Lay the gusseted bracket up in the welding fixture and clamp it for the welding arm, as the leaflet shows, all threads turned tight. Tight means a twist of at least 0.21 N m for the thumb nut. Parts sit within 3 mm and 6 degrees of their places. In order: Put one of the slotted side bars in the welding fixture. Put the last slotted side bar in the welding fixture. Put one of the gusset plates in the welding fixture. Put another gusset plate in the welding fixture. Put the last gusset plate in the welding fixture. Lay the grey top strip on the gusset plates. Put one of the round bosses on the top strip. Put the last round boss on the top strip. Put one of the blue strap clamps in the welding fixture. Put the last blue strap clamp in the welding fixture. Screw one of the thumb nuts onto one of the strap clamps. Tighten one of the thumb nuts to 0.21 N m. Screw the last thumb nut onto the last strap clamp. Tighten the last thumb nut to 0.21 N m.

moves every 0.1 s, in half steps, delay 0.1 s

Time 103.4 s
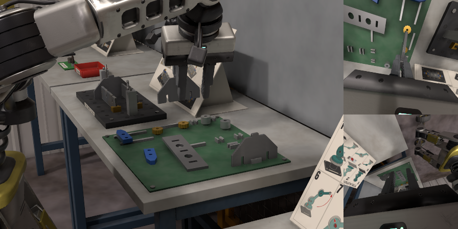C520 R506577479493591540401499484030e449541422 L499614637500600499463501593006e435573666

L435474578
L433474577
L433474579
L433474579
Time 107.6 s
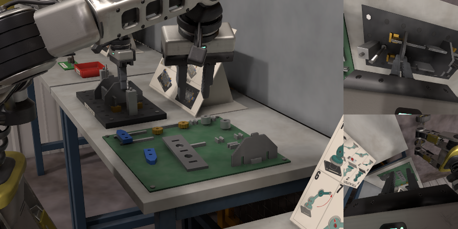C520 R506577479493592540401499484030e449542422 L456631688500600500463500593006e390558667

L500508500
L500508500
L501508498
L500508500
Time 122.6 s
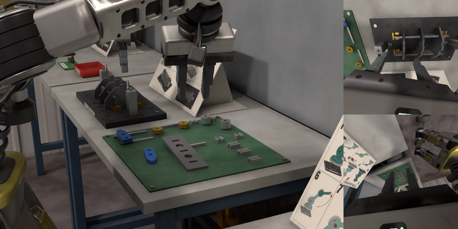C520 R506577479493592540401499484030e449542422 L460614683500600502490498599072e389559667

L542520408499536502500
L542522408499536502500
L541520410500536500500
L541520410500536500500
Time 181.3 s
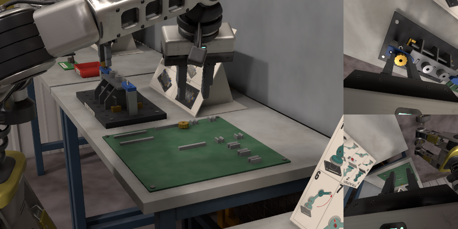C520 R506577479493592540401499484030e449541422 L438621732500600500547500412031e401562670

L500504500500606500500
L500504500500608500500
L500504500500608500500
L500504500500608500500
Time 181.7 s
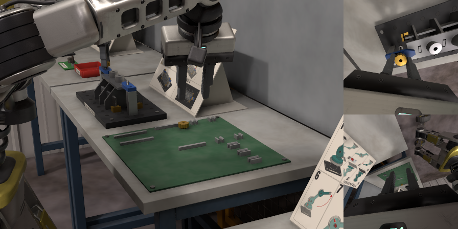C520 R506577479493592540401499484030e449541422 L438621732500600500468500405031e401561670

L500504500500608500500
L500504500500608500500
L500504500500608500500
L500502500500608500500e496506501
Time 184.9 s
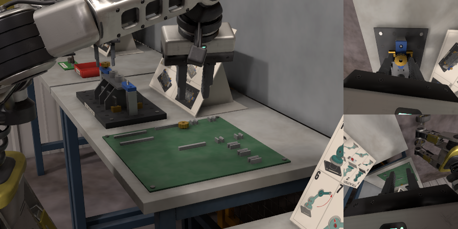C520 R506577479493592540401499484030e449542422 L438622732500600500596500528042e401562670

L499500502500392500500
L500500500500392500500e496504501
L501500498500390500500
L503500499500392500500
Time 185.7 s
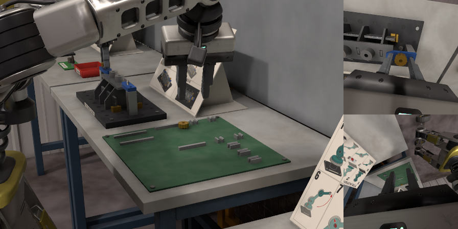C520 R506577479493592540401499484030e449541422 L438622732500600500454500589042e401562670

L500500500500392500500
L499500502500392500500
L499500502500390500500
L500500500500390500500
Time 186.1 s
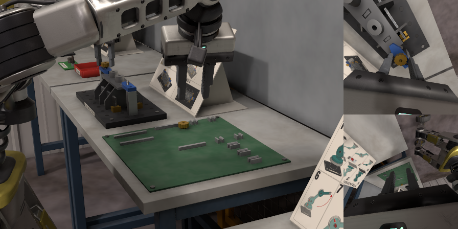C520 R506577479493592540401499484030e449541422 L438622732500600500403500526042e401561670

L501500498500392500500e497504501
L501500498500392500500
L500500500500392500500
L499500502500392500500
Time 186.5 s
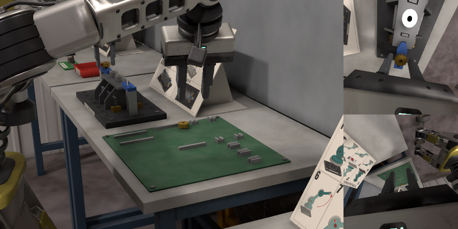C520 R506577479493592540401499484030e449542422 L438622732500600500416501446042e401562670

L500500500500392500500
L501500498498392499500
L500500500498392499500
L500502500500392500500
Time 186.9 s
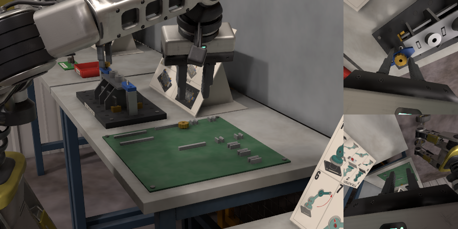C520 R506577479493592540401499484030e449542422 L438622732501600500483500401042e401561670

L500502500500392500500
L500500500500392500500
L500500500500398500500e497508501
L500500500500438500500
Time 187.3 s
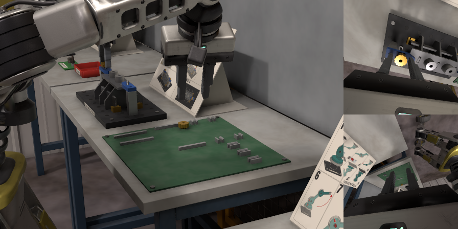C520 R506577479493592540401499484030e449542422 L438622732500600501560501420042e401562670

L500500500498480499500
hold
L500500500500500500500
hold
hold
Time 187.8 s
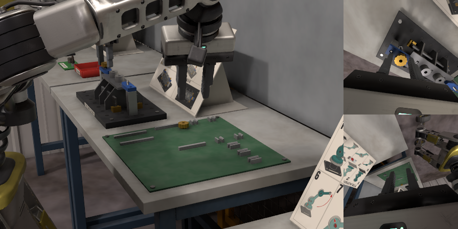C520 R506577479493592540401499484030e449542422 L438622732500600500567500426042e401562670

L500500500500546500460
L500500500500592500460
L500500500500608500469
L500500500500608500500
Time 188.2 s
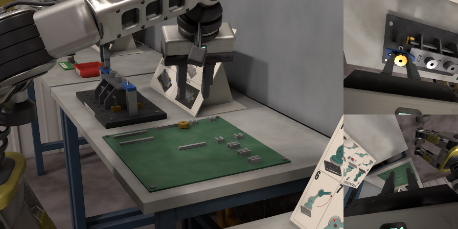C520 R506577479493592540401499484030e449542422 L438622732500600500528500404031e401562670

L500500500500608500500
L500500500500610500500
L500500500500610500500
L500500500500608500500
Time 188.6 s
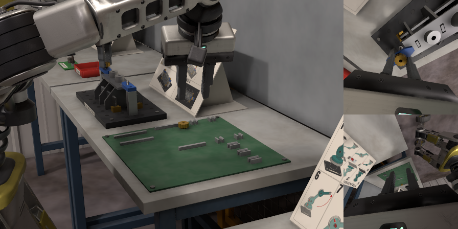C520 R506577479493592540401499484030e449542422 L438622732500600500439500421031e401562670

L500500500500608500500
L500498500500608500500
L500498500500608500500
L500498500501610498500
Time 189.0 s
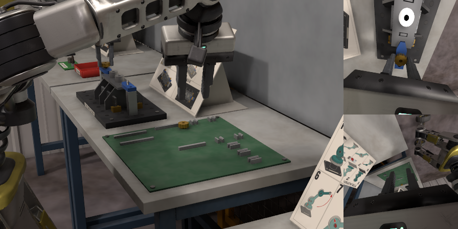C520 R506577479493592540401499484030e449542422 L438622732500600500400500491031e401562670

L500498500501610498500
L500498500500608500500
L500498500500608500500
L500498500501608498500
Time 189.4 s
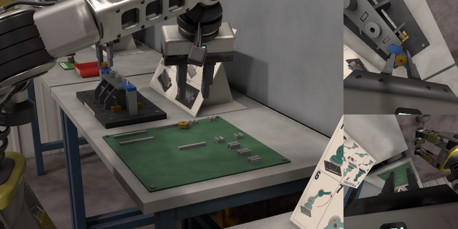C520 R506577479493592540401499484030e449542422 L438622732500600500427500568031e401562670

L500498500501608498500
L500498500500608500500
L500498500500608500500e497508501
L500498500500610500500
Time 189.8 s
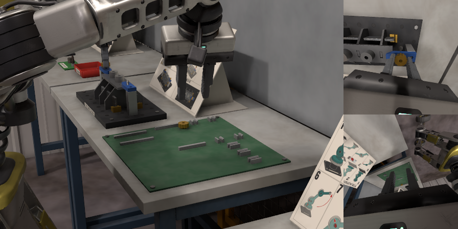C520 R506577479493592540401499484030e449542422 L438622732500600500490500600031e401561670

L500498500500610500500
L500498500500608500500
L500498500500608500500
L500498500500608500500
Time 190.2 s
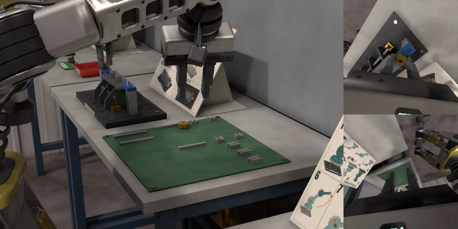C520 R506577479493592540401499484030e449542422 L438622732500600500574500567031e401562670

L500498500500608500500
L500498500500608500500
L500498500500610500500
L500498500500602500500
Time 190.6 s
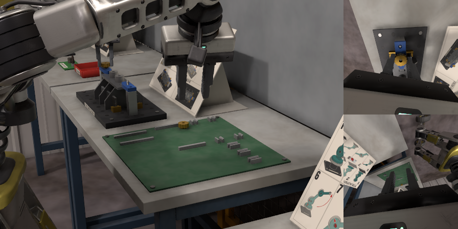C520 R506577479493592540401499484030e449542422 L438622732500600500600500500031e401562670

L500498500500562500500
hold
L500498500500504500500
hold
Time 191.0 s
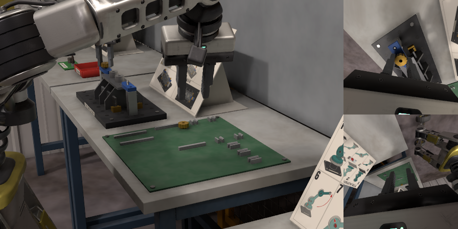C520 R506577479493592540401499484030e449542422 L438622732500600500593500463031e401562670

hold
L500498500500452500511
L500498500500406500500
L500498500500394500500
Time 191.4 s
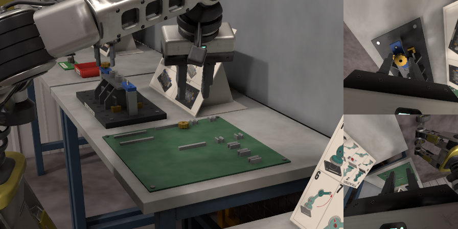C520 R506577479493592540401499484030e449542422 L438622732500600500600500497042e401562670

L500500500500392500500
L500500500500392500500
L500500500500392500500
L500500500500392500500
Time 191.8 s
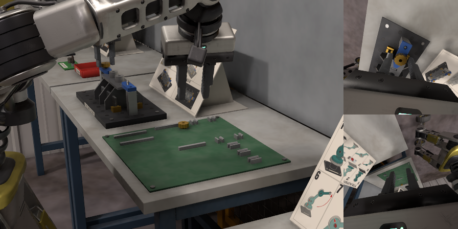C520 R506577479493592540401499484030e449542422 L438622732500600500570500571042e401561670

L500500500500392500500
L500500500500390500500
L500500500500390500500
L500500500500392500500
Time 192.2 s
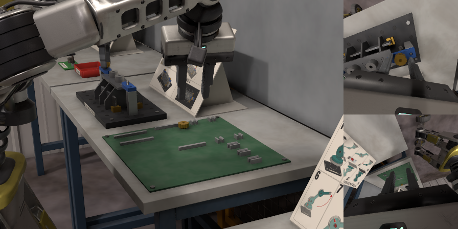C520 R506577479493592540401499484030e449542422 L438622732500600500494500600042e402561670

L500500500500392500500
L500500500500392500500
L501500498500392500500e496504501
L501500498500392500500
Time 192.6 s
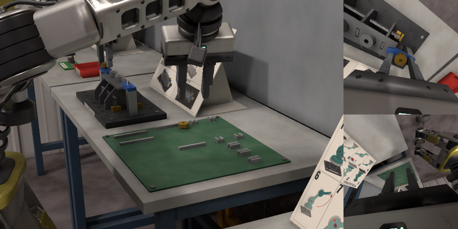C520 R506577479493592540401499484030e449542422 L438622732500600500429500570042e402561670

L500500500500392500500
L500502500500390500500
L500500500500390500500
L500500500500392500500
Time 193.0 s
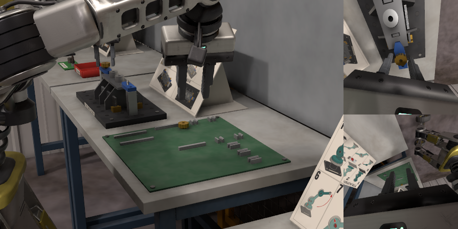C520 R506577479493592540401499484030e449542422 L438622732500600500401500484042e401561670

L500500500500392500500
L500500500500392500500
L500500500500392500500
L500500500500392500500
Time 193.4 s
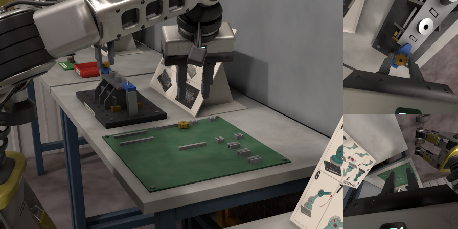C520 R506577479493592540401499484030e449542422 L438622732500600500445500416042e401560670

L500500500500392500500
L500500500500392500500
L500498500500392500500e498504499
L500500500500390500500
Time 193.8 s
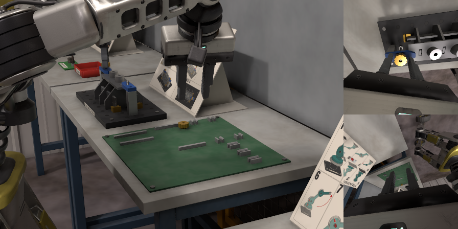C520 R506577479493592540401499484030e449542422 L438622732500600501525501403042e401560670

L500500500498398499500
L500500500498438499500
L500500500500480500500
hold
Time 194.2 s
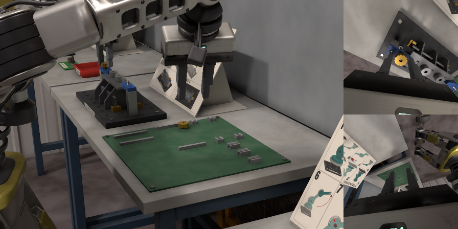C520 R506577479493592540401499484030e449542422 L438622732500600500568500426042e402561670

L500500500500500500500
L500500500500508500460
L500500500500546500460
L500500500500588500460
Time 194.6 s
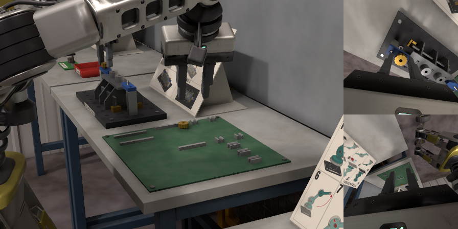C520 R506577479493592540401499484030e449542422 L438622732500600500556500417031e402561670

L500500500500606500500
L500500500500608500500
L500500500500608500500
L500500500500608500500
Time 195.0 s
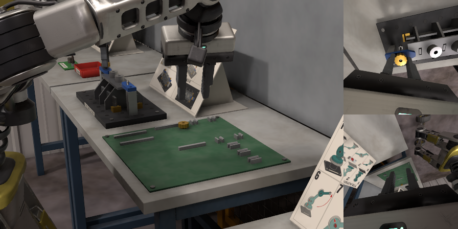C520 R506577479493592540401499484030e449542422 L438622732500600500477500403031e401561670

L500500500500608500500
L500500500500608500500
L500500500500610500500
L500500500500610500500e497508501
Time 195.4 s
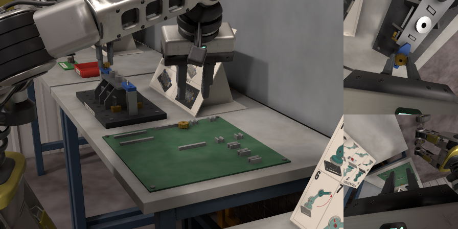C520 R506577479493592540401499484030e449542422 L438622732500600500413500451031e401560670

L500500500500608500500
L500500500500608500500
L500500500500608500500
L500500500500608500500
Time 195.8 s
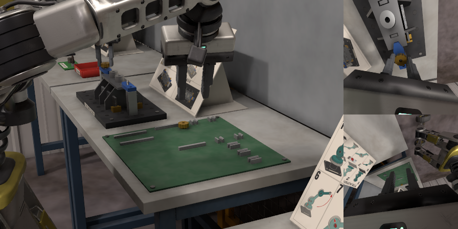C520 R506577479493592540401499484030e449542422 L438622732500600500405500532031e401561670

L500500500500610500500
L500500500500610500500
L500498500500608500500
L500498500500608500500
